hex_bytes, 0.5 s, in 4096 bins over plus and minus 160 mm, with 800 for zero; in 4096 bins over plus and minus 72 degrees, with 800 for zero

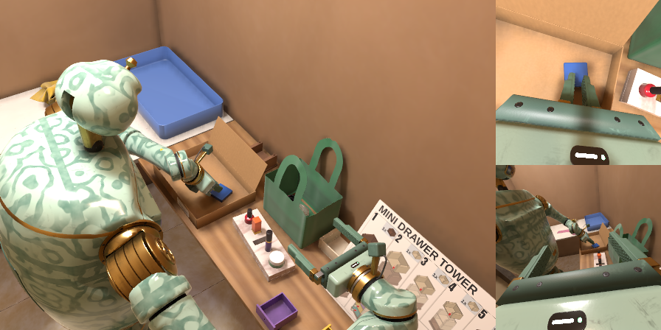R 155 797 610, -57 7 82, 82 0 57, 110. L -76 1122 1055, 47 80 38, 61 2 -79, 14. Base. Camera 1180, 1 70 72, 100 -2 0

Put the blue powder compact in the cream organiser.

80080080080080080000076083D78C8BF8B46FB5A0800800800
